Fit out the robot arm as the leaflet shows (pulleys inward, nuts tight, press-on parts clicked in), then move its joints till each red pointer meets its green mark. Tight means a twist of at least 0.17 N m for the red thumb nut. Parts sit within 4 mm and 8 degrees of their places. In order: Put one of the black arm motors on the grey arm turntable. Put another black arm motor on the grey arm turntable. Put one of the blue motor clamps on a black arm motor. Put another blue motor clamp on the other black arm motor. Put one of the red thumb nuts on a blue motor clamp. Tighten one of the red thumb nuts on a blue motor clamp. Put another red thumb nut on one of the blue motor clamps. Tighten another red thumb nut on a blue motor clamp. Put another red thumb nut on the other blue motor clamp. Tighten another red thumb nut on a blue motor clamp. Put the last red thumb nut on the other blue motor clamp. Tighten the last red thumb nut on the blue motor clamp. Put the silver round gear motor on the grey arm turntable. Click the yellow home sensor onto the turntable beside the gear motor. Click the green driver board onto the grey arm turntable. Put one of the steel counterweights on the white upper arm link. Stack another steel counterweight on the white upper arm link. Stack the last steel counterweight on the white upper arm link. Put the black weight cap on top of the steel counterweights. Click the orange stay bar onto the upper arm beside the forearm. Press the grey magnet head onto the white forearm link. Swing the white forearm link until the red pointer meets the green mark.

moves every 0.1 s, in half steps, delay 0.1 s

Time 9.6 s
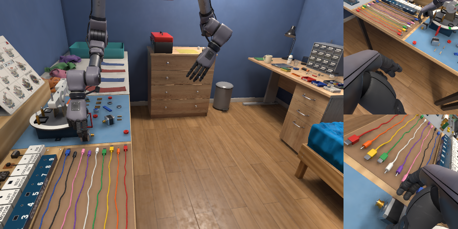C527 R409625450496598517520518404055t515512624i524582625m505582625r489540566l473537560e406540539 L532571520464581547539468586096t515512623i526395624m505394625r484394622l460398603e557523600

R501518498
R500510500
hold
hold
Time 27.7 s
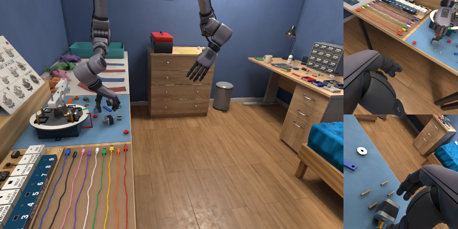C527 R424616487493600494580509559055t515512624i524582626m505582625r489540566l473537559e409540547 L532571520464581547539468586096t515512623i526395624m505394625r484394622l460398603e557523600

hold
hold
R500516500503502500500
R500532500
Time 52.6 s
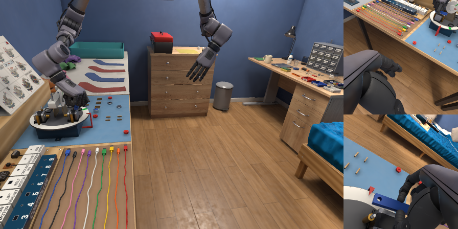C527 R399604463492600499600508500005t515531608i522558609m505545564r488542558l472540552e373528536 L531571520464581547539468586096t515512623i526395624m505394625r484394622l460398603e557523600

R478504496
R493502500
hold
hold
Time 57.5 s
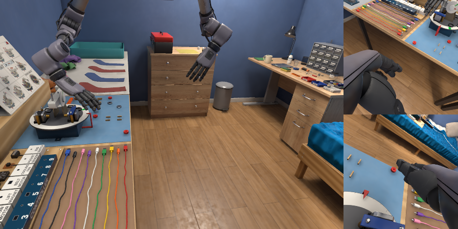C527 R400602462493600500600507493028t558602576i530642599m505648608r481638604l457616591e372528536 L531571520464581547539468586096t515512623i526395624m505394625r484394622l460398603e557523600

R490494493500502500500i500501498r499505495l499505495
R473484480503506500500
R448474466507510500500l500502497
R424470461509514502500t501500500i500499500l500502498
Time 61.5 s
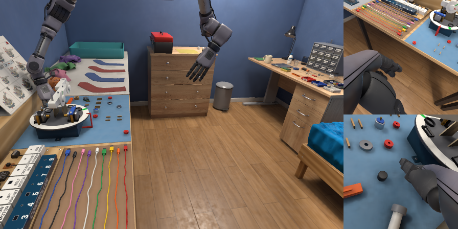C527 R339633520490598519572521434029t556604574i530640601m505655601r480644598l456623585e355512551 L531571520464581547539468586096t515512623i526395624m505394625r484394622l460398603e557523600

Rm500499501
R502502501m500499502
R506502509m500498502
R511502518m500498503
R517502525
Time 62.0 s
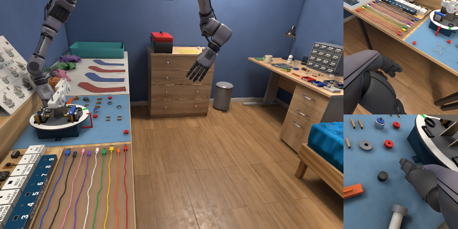C527 R340634520490598519572520434029t556604574i530640601m505654601r480644598l456623585e355512551 L531571520464581547539468586096t515512623i526395624m505394625r484394622l460398603e557523600

R519500529
R520500530m500497503
R519502529i500499500m500497503
R519502529i500503496m500497503
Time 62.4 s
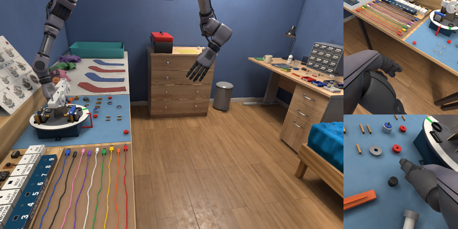C527 R343633525490598519572521434029t556604574i530640601m505655601r480644598l456623585e355510556 L531571520464581547539468586096t515512623i526395624m505394625r484394622l460398603e557523600

R519502529
R520502530m500497503
R519502529
R517502530m500497504
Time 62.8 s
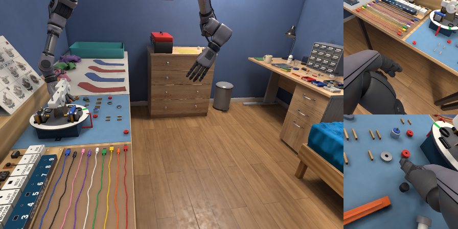C527 R348633532490598519572521434028t556604574i530640601m505654601r480644598l456623585e356508561 L531571520464581547539468586096t515512623i526395624m505394625r484394622l460398603e557523600

R519502529
R519502529i500499500
R519502529i500503496
R519502529m500496504
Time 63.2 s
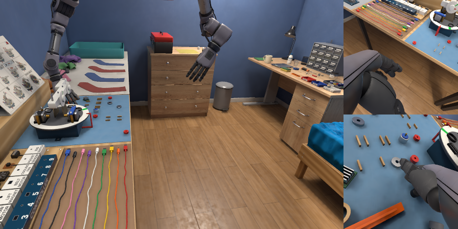C527 R351633537490598519572521434029t556604574i530640601m505654601r480644598l456623585e356506565 L531571520464581547539468586096t515512623i526395624m505394625r484394622l460398603e557523600

R515502526
R508502516m500497503
Ri500499500m500497503
Ri500503496
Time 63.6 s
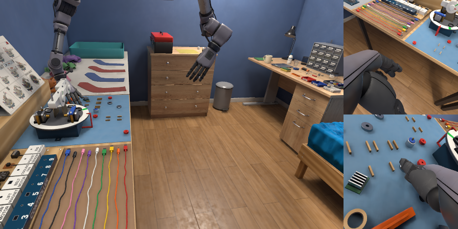C527 R355633542490598519572520434028t556604574i530640601m505653602r480644598l456623585e357505569 L531571520464581547539468586096t515512623i526395624m505394625r484394622l460398603e557523600

hold
R498500503
R492490507
R484478511i500499500
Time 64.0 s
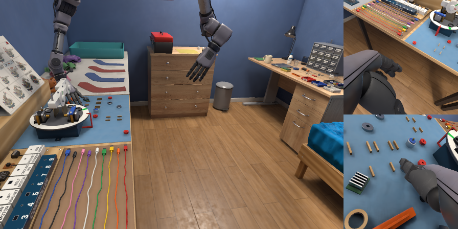C527 R355633542490598519572521434028t556604574i530640601m505653602r480644598l456623585e357505569 L531571520464581547539468586096t515512623i526395624m505394625r484394622l460398603e557523600

R479470512i500503496m500500501
R480470510m500502498
R481474509
R486478509
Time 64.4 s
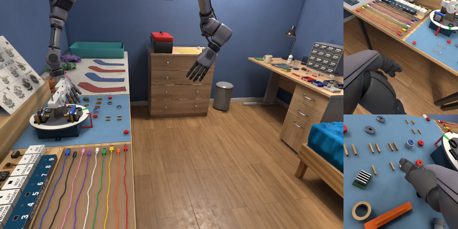C527 R351628545489597520572521434027t556604574i530640601m505652604r480644598l456623585e352498569 L531571520464581547539468586096t515512623i526395624m505394625r484394622l460398603e557523600

R492486504m500501499
Ri500499500
Ri500503496
hold
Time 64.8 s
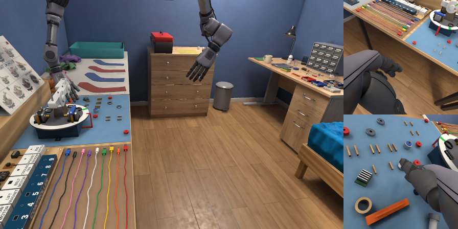C527 R349624546489597520572521434028t556604574i530640601m505653602r480644598l456623585e350495568 L531571520464581547539468586096t515512623i526395624m505394625r484394622l460398603e557523600

R498502499501502498500
R486508485501512496500
R472512467502526494500i500499500
R458504449504536491500i500502497
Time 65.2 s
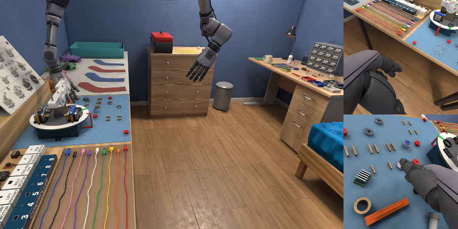C527 R348625545492597521570521432028t556604574i530641600m505653602r480644598l456623585e350496567 L531571521464581547539468586096t515512623i526395624m505394625r484394622l460398603e557523600

R453492443504538488500i500503496
R461486449503530490500
R476486465502520494500
R488490483
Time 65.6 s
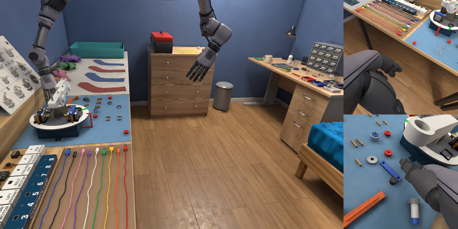C527 R340625535503597524554518418028t556604574i530640601m505653602r480644598l456623585e348499558 L531571520464581547539468586096t515512623i526395624m505394625r484394622l460398603e557523600

R496496495500504500500
hold
hold
hold
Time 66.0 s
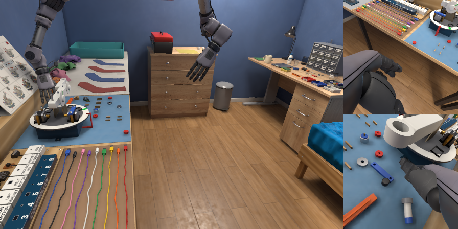C527 R339623531507597524548518414028t556604574i530640601m505653602r480644598l456623585e347499557 L531571520464581547539468586096t515512623i526395624m505394625r484394622l460398603e557523600

Rt510493505i500498502m500492507r500499501
Rt522468520i498487512m500457523r503475518l502491508
Rt514438538i497474519m500410509r507430520l509457520
Rt481415545i497470518m500404471r508403486l516424500
Rt446416532i497478512m500436453r506424452l515428469
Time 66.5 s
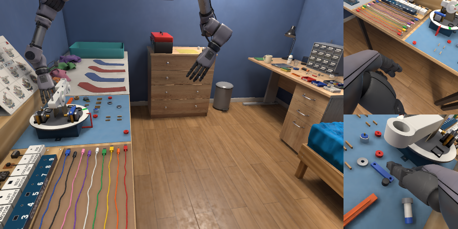C527 R339623531507597524548518414027t572587585i529632609m505627620r481630610l457617591e347499557 L531571520464581547539468586096t515512623i526395624m505394625r484394622l460398603e557523600

Rt446441513r502465451l508459455
Rt465468500
Rt485488497m500499494r500500492l500499490
Rm500500496l500500497
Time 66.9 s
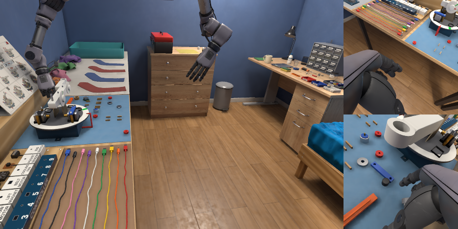C527 R339623531507597524548518414064t525495625i526606624m505543579r489540571l473538565e347499557 L531571520464581547539468586096t515512623i526395624m505394625r484394622l460398603e557523600

hold
hold
hold
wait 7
R515506521t500506501i500496501
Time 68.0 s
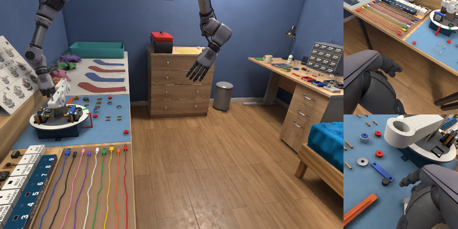C527 R339623531507597524548518414071t516488623i526605625m505543575r489540566l473537560e347499557 L531571520464581547539468586096t515512623i526395624m505394625r484394622l460398603e557523600

R532512544503500500500t499509501i499493501
R555516560504498501500t499512501i499490501
R572516561506498502500t499511499i499490500
R586514556507500500500t500511494i499490497
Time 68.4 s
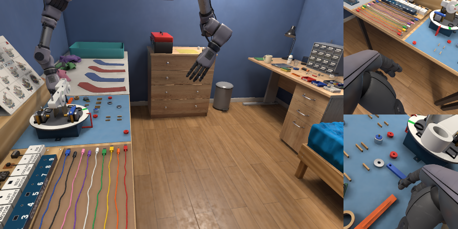C527 R347626541506596526548520415056t515499624i525596626m505543575r489540566l473537560e350499563 L531571520464581547539468586096t515512623i526395624m505394625r484394622l460398603e557523600

R591508542506500502500t500511490i499490493
R584500525505502504500t501510486i500490489
R573494509505504504500t500510489i499491487
R564490498503506502500t500510494i499491491
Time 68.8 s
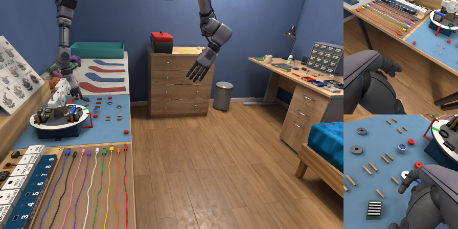C527 R366627550505595531547525415034t515513612i524581617m505543575r489540566l473537560e357498576 L531571520464581547539468586096t515512623i526395624m505394625r484394622l460398603e557523600

R562488491502506504500t500510498i499491495
R562482484504508505500i499491499
R561476471504512508500i499495500
R559464451504518511500t500501500i500496500
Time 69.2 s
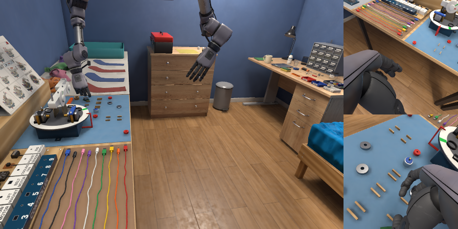C527 R380623547505594533541528414018t516524609i523570610m505543575r489540566l473537560e367499587 L531571521464581547539468586096t515512623i526395624m505394625r484394622l460398603e557523600

R556454434504522511500
R540446423503524512500t500501500
R524438413502526514500t500499499i500497499m500500499r500500499l500500499
R512434407502528514500t500499500i500500499r500499500l500501500
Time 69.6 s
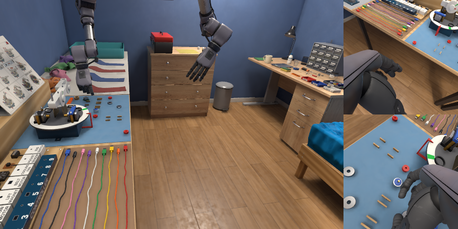C527 R390612532502593536524534409015t516525609i523567610m505543575r489540566l473537560e376501593 L531571520464581547539468586096t515512623i526395624m505394625r484394622l460398603e557523600

R503434408500526513500t499500500i500501500r500500501
R497434410502524511500t500501500r500500501
R493430412502524511500m500500501
R490428413500524513500l500499500
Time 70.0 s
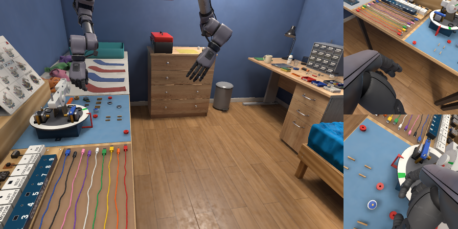C527 R391597512501593537502537407015t515525608i523568609m505543574r489540567l473538560e374505589 L531571521464581547539468586096t515512623i526395624m505394625r484394622l460398603e557523600

R488428419502524511500
R484428424502522511500
R481432431502520511500
R487448450501516508500
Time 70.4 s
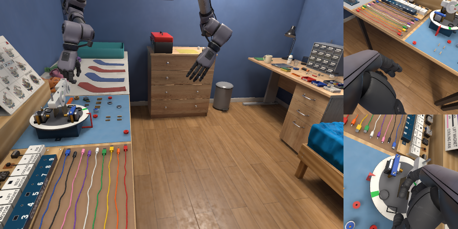C527 R388581494499593537482537409015t515525608i523568610m505543575r489540567l473537560e364508575 L531571520464581547539468586096t515512623i526395624m505394625r484394622l460398603e557523600

R489464467501510506500
R495482484
R498496496502502501500
hold
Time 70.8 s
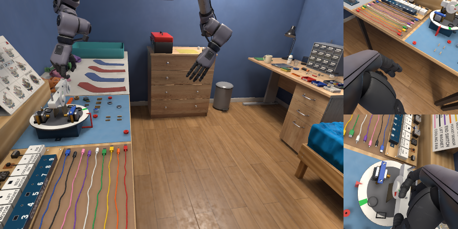C527 R386574488499593538475536410015t515525608i523568610m505543575r489540567l473537560e357507566 L531571520464581547539468586096t515512623i526395624m505394625r484394622l460398603e557523600

hold
B501499500
B504492500
B511478500
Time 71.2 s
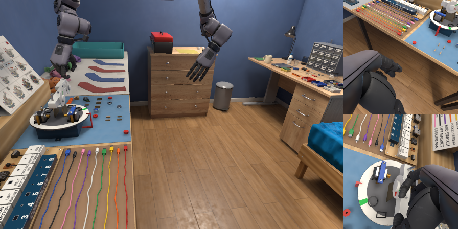C527 R386574488499592538474537411015t515525608i523568610m505543575r489540567l473537560e358508565 L531571520464581547539468586096t515512623i526395624m505394625r484394622l460398603e557523599

B518464499
B522457499
B522456499
B519463500
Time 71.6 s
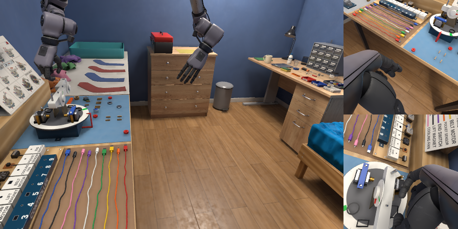C527 R371574477499592538474537411015t515525608i523568610m505543575r489540567l473537560e346508556 L517571509464581547539468586096t515512623i526395624m505394625r484394622l460398603e545523590

B512476500
hold
hold
hold
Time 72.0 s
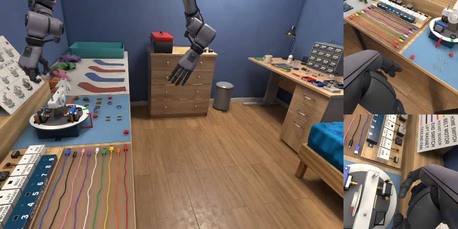C527 R363574471499592538474537411015t515525608i523568610m505543575r489540567l473537560e336508548 L509571503464581547540468586096t515512623i526395624m505394625r484394622l460398603e535523582

hold
hold
hold
R504504511492490511500
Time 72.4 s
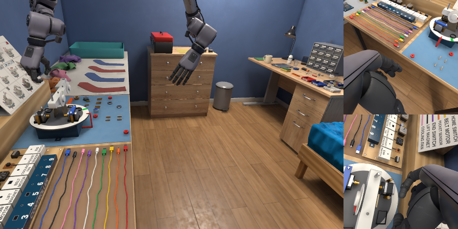C527 R364574472499592538474537411015t515525608i523568610m505543575r489540567l473537560e336508549 L510571504464581547539468586096t515512623i526395624m505394625r484394622l460398603e536523583

R509512524481478523500
R519522549475472531500
R516528566473470537500
R527540582472472534500
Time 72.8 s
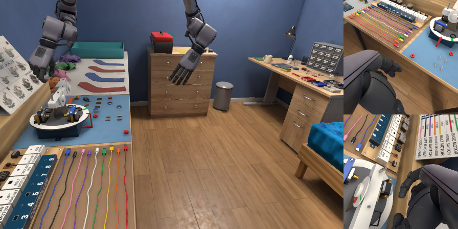C527 R365577478477595522484519403015t516525608i523568610m505543575r489540567l473537560e358515566 L510571503464581547539468586096t515512623i526395624m505394625r484394622l460398603e535523583

R538552583475474527500
R547556572483480517500
R550560560486484509500
R547558547486488505500
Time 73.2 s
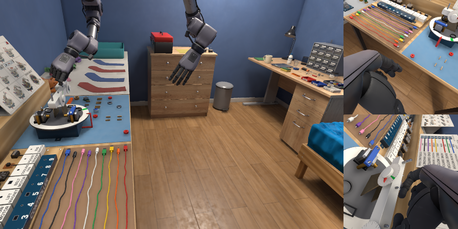C527 R373588493458591502498502400015t516525608i523568610m505543575r489540567l473537560e388506586 L510571504464581547539468586096t515512623i526395624m505394625r484394622l460398603e535523583

R541556545489490502500
R540560544491490498500
R537564545492490497500
R533572549493492492500
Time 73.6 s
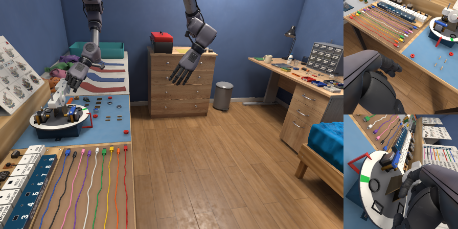C527 R382601502455589492506494400015t516525608i523568610m505543575r489540567l473537560e389504588 L510571504464581547539468586096t515512623i526395624m505394625r484394622l460398603e535523583

R528580556494494491500
R512586558498498489500
R492588558502500487500
R462582552506502485500
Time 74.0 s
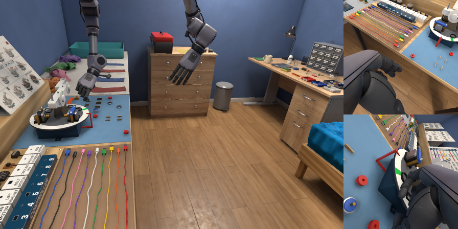C527 R387619514461591487508490401015t516525608i523568610m505543575r489540567l473537560e385508584 L510571504464581547539468586096t515512623i526395624m505394625r484394622l460398603e535523583

R436570540507502483500
R416554523506502485500
R414532506505504486500
R432518497503504490500
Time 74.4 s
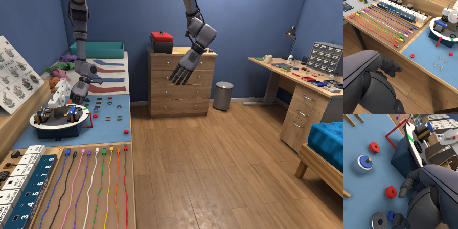C527 R372633521471595491506493400015t516525608i523568610m505543575r489540567l473537560e372513576 L510571504464581547539468586096t515512623i526395624m505394625r484394622l460398603e535523583

R454508496502502494500
R476504495
hold
hold
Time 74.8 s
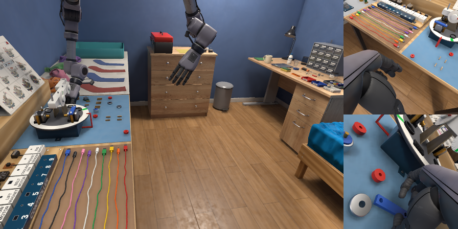C527 R364634520475597493505494400015t516525608i523568610m505543575r489540567l473537560e363513571 L510571503464581547539468586096t515512623i526395624m505394625r484394622l460398603e536523583

R502500501
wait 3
R502500501
hold
hold
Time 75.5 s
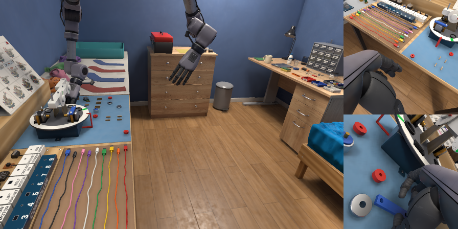C527 R364634521475596493505494400015t516525608i523568610m505543575r489540567l473537560e363513571 L510571504464581547539468586096t515512623i526395624m505394625r484394622l460398603e535523583

hold
R499510502501500498500
R497520500
R498520499
R500516500
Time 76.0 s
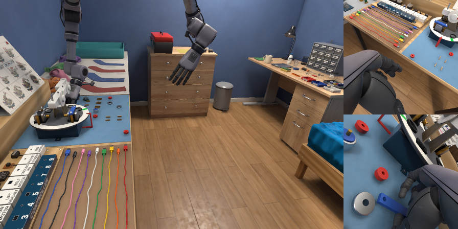C527 R364637521475597493505494400015t516525608i523568610m505543575r489540567l473537560e363515570 L510571504464581547539468586096t515512623i526395624m505394625r484394622l460398603e535523583

R500510500
Rt500501501i500499501
Rt500504501i500496501
hold
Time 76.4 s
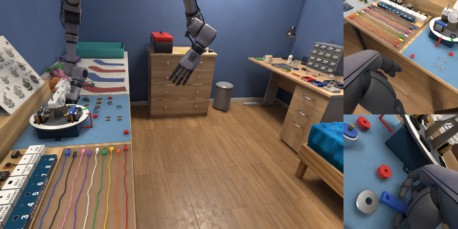C527 R364638521475597493504494400015t515525607i523567609m505543575r489540567l473537560e364516569 L510571504464581547539468586096t515512623i526395624m505394625r484394622l460398603e535523583

Ri499495501
Ri500495500
Rt501502500
Rt501502500i500495500
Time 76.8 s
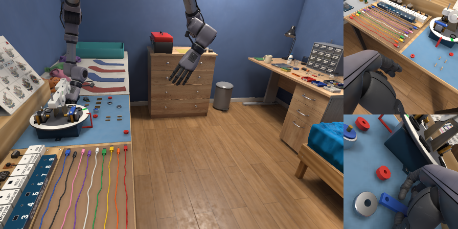C527 R364638520476597493504494400011t515528608i522565609m505543575r489540567l473537560e364516569 L510571503464581547539468586096t515512623i526395624m505394625r484394622l460398603e535523583

Rt500502501i499496501
Rt500503501i499496501
Ri499496501
Rt501504500i500495500
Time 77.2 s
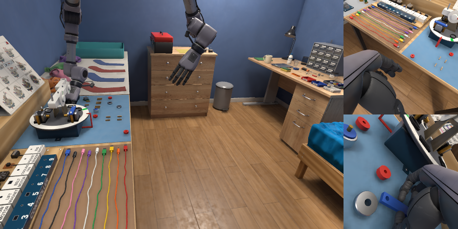C527 R364638520476597493504494400007t515530608i522560609m505543575r489540567l473537560e364516569 L510571503464581547539468586096t515512623i526395624m505394625r484394622l460398603e535523583

Rt501504500
Rt501500500i500499500
Rt501502499i500498499m500500498r500500498l500500499
Rt501503499i500497499m500500497r500500497l500500497
Rm500500497r500500497
